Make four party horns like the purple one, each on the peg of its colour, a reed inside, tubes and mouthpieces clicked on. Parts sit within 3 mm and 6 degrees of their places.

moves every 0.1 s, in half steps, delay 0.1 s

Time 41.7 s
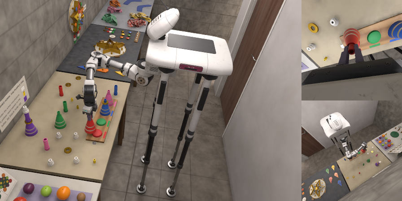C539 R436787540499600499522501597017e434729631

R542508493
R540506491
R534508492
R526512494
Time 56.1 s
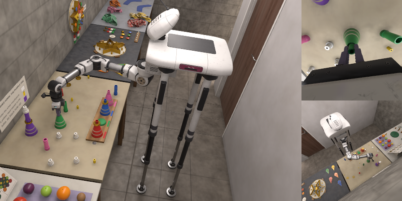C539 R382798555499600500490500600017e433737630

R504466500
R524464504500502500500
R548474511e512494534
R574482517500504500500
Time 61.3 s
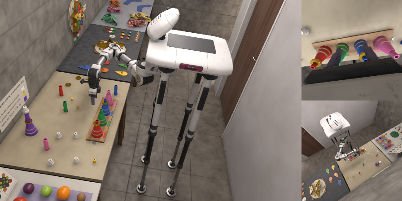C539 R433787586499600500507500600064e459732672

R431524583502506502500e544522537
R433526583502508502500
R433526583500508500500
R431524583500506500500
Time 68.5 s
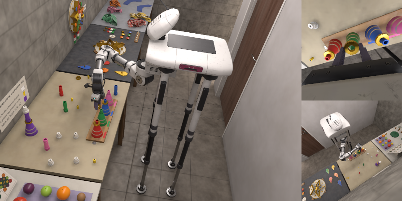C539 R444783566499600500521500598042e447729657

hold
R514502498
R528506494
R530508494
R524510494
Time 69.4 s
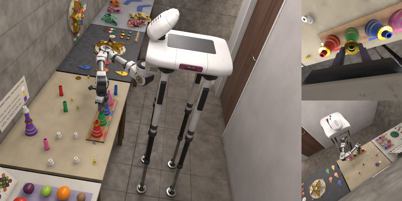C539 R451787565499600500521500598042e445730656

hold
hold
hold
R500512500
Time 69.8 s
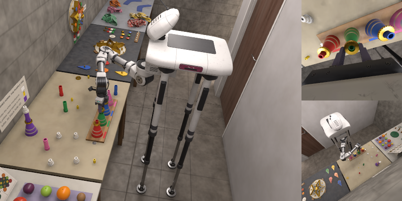C539 R451788565499600500521500598042e445731656

R500524500
R500526500e498520500
R500522500500500500512
R498518500
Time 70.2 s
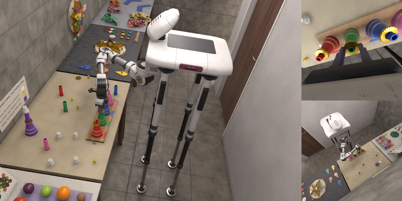C539 R451792565499600500521500598042e445733656

R498512500500500500519
R500506500
hold
hold
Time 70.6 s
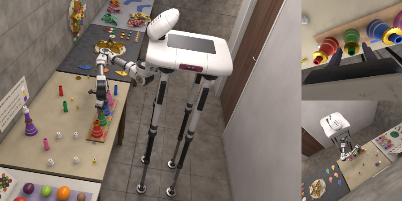C539 R450795565499600500521500598061e445735656

hold
hold
R500474500
R498452500
R492452504
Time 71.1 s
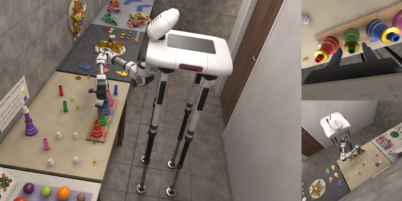C539 R450791565499600500521500598061e445734656

R480466508500500500489
R450484517500498500500
R422498527500494500500
R406508535500494500500
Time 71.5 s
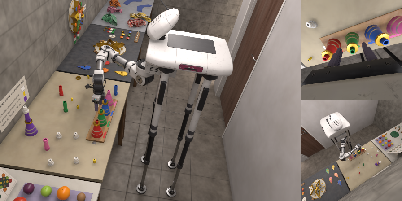C539 R443785568499600500520500598061e447730658

R400510537500494500500
R397510539500494500500
R397510539500494502500
R398512537500494502500
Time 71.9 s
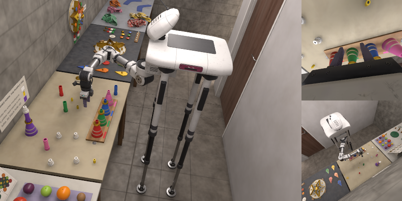C539 R424787575500600500516500599050e450733662

R398512535502494502500
R398512537502494502500
R398510537500494502500e488512486
R404510533500494502500e484512480
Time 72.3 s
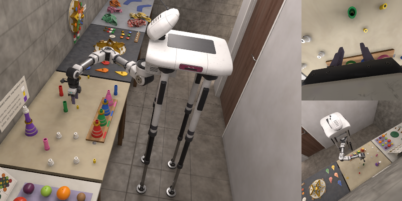C539 R400790584500600500511500599050e449734661

R414510529500494502500e484510480
R434510523500496502500
R454514515
R476520508500498502500
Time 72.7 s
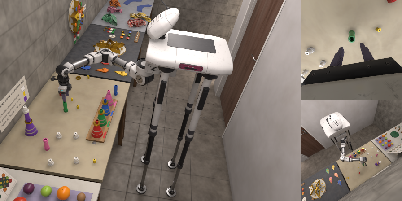C539 R384792590500600500507500600050e446736657

R492520502
R500514498
R500504498500500500500
R500500498
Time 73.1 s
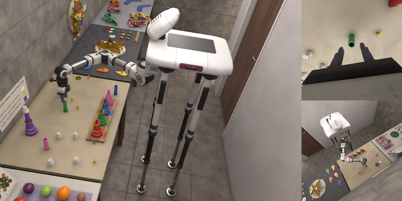C539 R382795591499600500506500600050e445738656

hold
hold
hold
R500522500
R500544500
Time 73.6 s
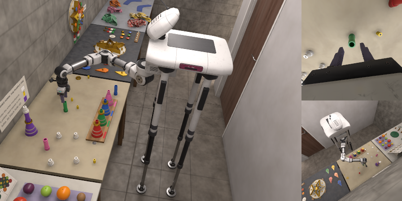C539 R382795591499600500506500600050e445738656

R500550500
R500544500500500500460
R500532500500500500460
R500520500500500500460
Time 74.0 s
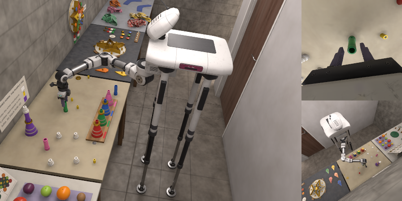C539 R382806591500600500506500600050e445743656

R498508500
R500502500500500500469
R500500500
R500500500500500500490
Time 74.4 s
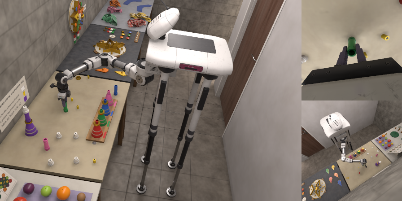C539 R381807591499600500506500600025e445744656

R500500500500500500490
R500500500500500500490
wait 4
R502478500
R508458498
R530448488
R558452477
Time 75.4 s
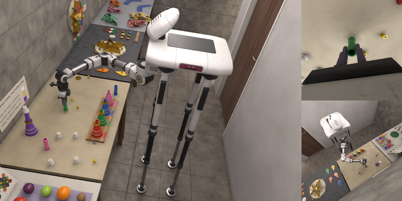C539 R382804591499600500506500600025e445742656

R578450469500502500500
R590448465
R594448463e512480514
R594448463
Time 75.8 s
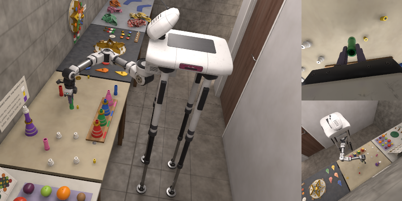C539 R395793585499600500507500600025e448736660

R594450463500502498500
R594448463
R594448463
R594448463
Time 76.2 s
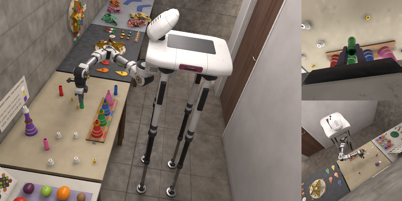C539 R417781576498600500508500600025e450731661

R592450463500502498500
R586454465
R572462471
R558476479
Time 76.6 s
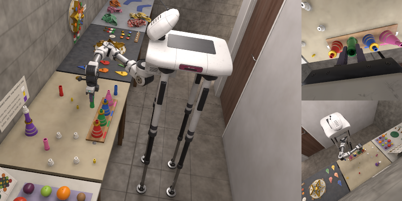C539 R437770569498600500509500600025e448723658

R540492487
R526506494
R514508498
hold
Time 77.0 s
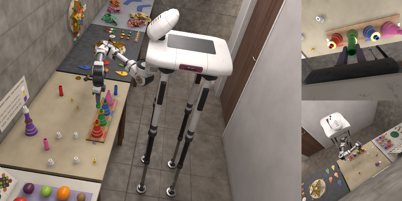C539 R446768565499600500509500600025e447720656

hold
hold
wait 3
R512506498e498490498
R524512496e496492498
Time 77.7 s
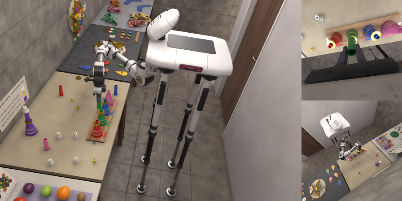C539 R447768565499600500509501600025e447720656

R520514498
R510516500
R504514500
R502512500
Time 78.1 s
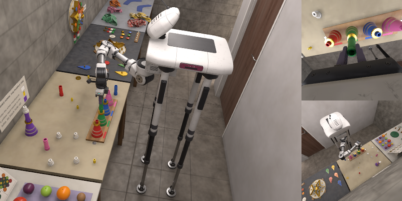C539 R450771565499600500509501600025e447720656

R500508500
hold
hold
hold
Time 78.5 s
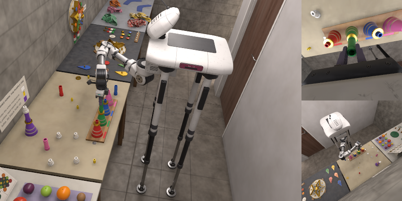C539 R450773565499600500509501600025e447721656

R500508500
R500518500
R500522500
R500522500
R500520500
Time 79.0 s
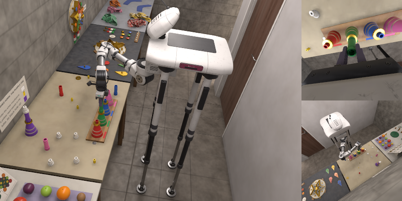C539 R450776565499600500509500600025e446722656

R500522500
hold
hold
R500512500
R500500500
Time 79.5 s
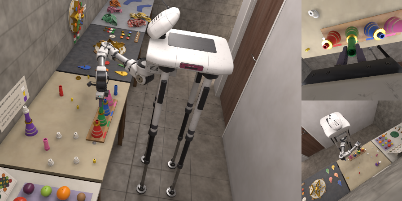C539 R451777565499600500509501600025e446723656

R500490500
R500484500
R500486500
hold
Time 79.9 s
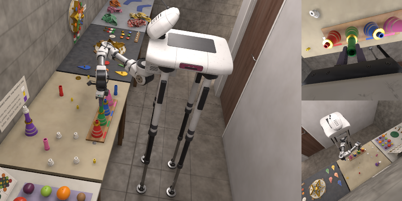C539 R451775565499600499509501600025e446722656

hold
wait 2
R500506500
R500514500500500500514
R500514498
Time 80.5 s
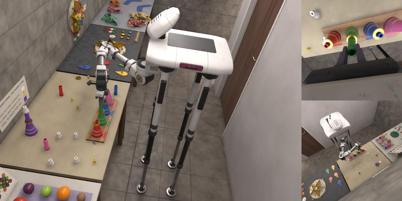C539 R450775565499600500509501600025e446722656

R500508498500500500520
hold
R500502500
hold
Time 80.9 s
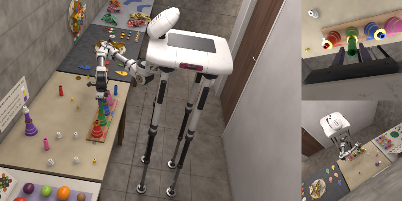C539 R450777565499600500509500600045e446722655

hold
hold
R500474500
R500448502
R498442510
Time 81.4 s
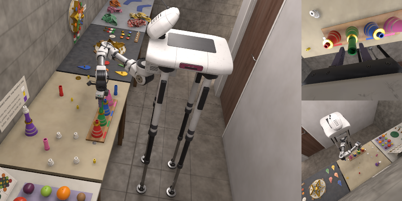C539 R450773565499600499509501600045e446722655

R494452520500502500495
R483468546500504500500
R475482570500506498500
R471496582500506498500
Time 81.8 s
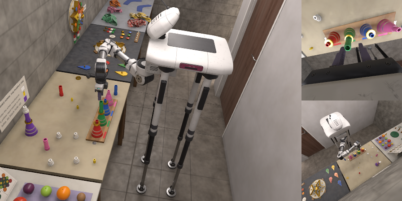C539 R449765570499600499510501599042e451718660

R471508582502506500500
R469520588502506500500e577500567
R467526594500506500500e587500567
R465530598500506500500
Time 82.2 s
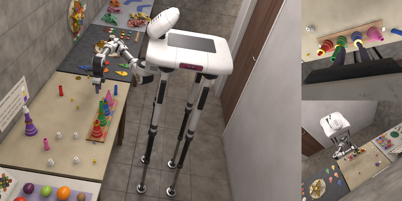C539 R441767591500600500515500599040e465722675

R465534596500506500500
R465534596502506502500
R467534598502506502500
R467534598502506500500
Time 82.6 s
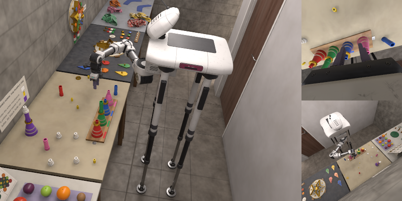C539 R435773609499600500519500598040e481728686

R465534596500506500500
R465534596500508500500
R467534596502508500500
R467534596502506500500
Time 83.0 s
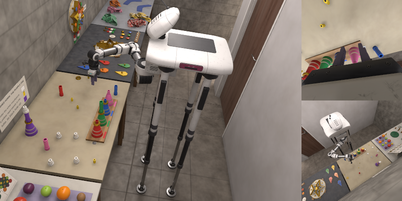C539 R427781633500600500525500597040e494735692

R465534596502506502500
R465534596500506502500
R465534596500506500500
R465532596502506500500
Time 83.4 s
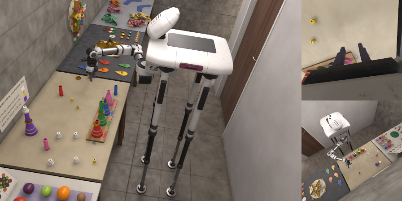C539 R420789654500600500529500596040e501739693

R465534596502508502500
R465534596500508502500
R465534598500506500500
R463532596502506500500
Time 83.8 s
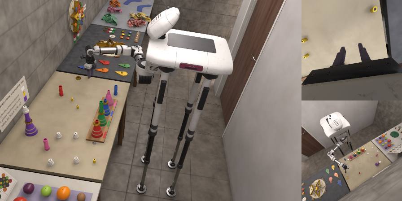C539 R413796675500600500534500594040e502741694

R465534594502506502500e478520494
R467532590502506502500
R469530582502506502500
R475530560
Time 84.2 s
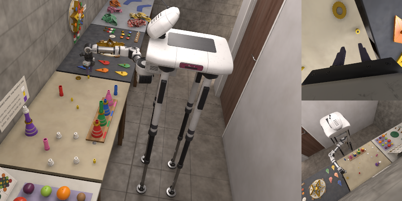C539 R406803695500600500538500592040e498745692

R481530538500502500500
R490528518500502500500
R496524506
R498514500
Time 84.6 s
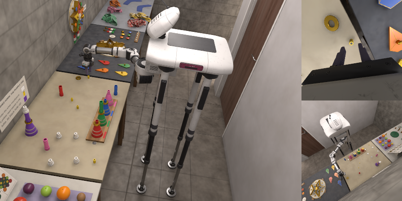C539 R403810702500600500540500592040e493747691

hold
hold
hold
R500514500
R500528500
